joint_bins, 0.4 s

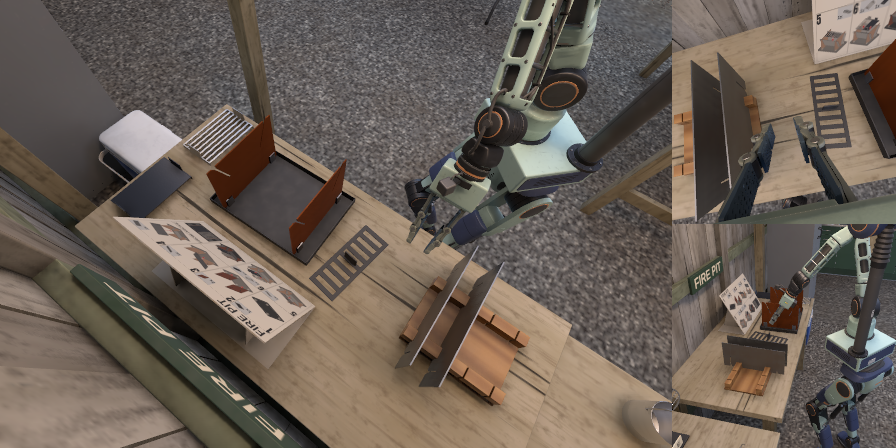R joints 27 23 68 135 -74 17 58, 402 277 229, 36 34 -87, 69 -72 0, 33. Torso joints 376. Base. Camera 689 525 906, -13 -42 -90, -98 19 6

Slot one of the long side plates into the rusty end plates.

66 125 114 127 103 147 198 61 128 128 128 128
